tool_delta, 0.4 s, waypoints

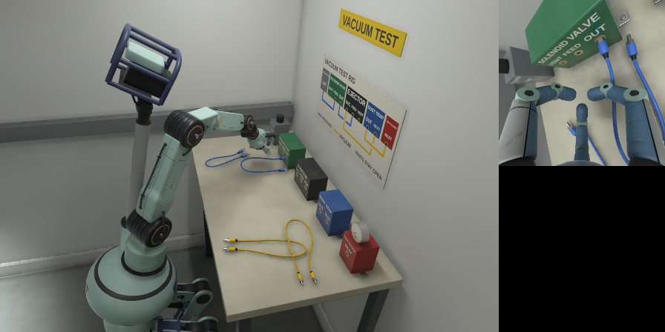R 99 823 1410, 45 75 49, -50 67 -56, 19, tips 0 -18 133, 15 9 132, -15 9 132. Base. Camera 911, 1 55 84, 100 -2 0

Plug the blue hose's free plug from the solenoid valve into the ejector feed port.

R504491505500508509500i500500500m499500500 B500500500
